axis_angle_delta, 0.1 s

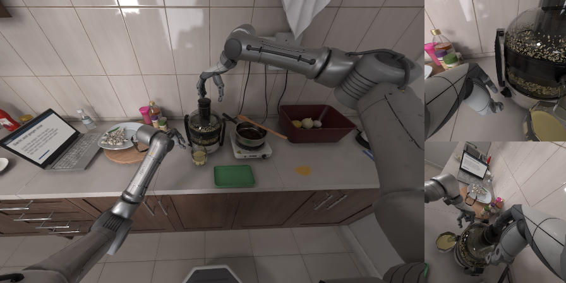R 715 -26 321, 0 0 -100, 51 86 0, 68, tips 12 9 134, 24 93 135, 6 93 135, -11 93 131. L 699 123 63, 7 -50 -87, -99 -15 0, 14, tips 15 -29 134, 16 -72 136, 6 -47 80, -11 -44 71. Base. Head -3 43. Camera 140 -4 599, 73 -4 -68, -5 -100 0

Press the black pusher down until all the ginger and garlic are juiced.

right position: 0.1 0.0 -0.5; gripper: 6.8; thumb: 0.0 0.0 0.0; index: 0.0 0.0 0.0; middle: 0.0 0.0 0.0; ring: 0.0 0.0 0.0
left gripper: 1.5; thumb: 0.0 0.0 0.0; index: 0.0 -0.1 0.0; middle: 0.0 0.0 0.0; ring: 0.0 0.0 0.1
base: 0.0 0.0 0.0
